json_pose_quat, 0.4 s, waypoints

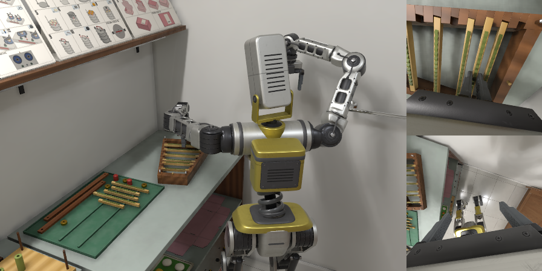R 376 -147 433, 0 0 -100, 0 -100 0, 110. L 591 321 64, 0 0 -100, 98 -21 0, 11. Base. Camera -1227 342 960, 90 -6 -42, -7 -100 -1
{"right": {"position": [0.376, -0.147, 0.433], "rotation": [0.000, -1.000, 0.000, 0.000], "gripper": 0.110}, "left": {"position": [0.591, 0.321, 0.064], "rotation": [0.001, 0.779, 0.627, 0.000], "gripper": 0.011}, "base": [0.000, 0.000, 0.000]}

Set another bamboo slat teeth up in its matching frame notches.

{"left": {"position": [0.591, 0.320, 0.056], "gripper": 0.000}}
